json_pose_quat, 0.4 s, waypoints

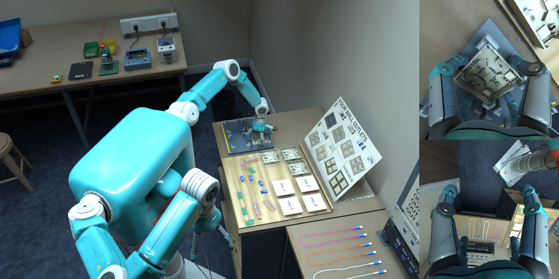R 382 -172 1314, 0 0 -100, 0 100 0, 126, tips 0 -73 123, 72 0 123, 0 72 123, -72 0 123. L 191 699 853, -1 0 -100, 60 -80 -1, 90, tips 0 52 123, 52 0 123, 0 -51 123, -51 0 123. Base. Camera 682 -598 2170, -38 62 -69, 88 47 -7
{"right": {"position": [0.382, -0.172, 1.314], "rotation": [0.002, 0.000, -1.000, 0.001], "gripper": 0.126, "thumb": [0.000, -0.073, 0.123], "index": [0.072, 0.000, 0.123], "middle": [0.000, 0.072, 0.123], "ring": [-0.072, 0.000, 0.123]}, "left": {"position": [0.191, 0.699, 0.853], "rotation": [0.001, -0.949, -0.315, 0.007], "gripper": 0.090, "thumb": [0.000, 0.052, 0.123], "index": [0.052, 0.000, 0.123], "middle": [0.000, -0.051, 0.123], "ring": [-0.051, 0.000, 0.123]}, "base": [0.000, 0.000, 0.000]}

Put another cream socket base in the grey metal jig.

{"left": {"position": [0.193, 0.698, 0.872], "gripper": 0.092, "thumb": [0.000, 0.053, 0.123], "middle": [0.000, -0.052, 0.123], "ring": [-0.052, 0.000, 0.123]}}
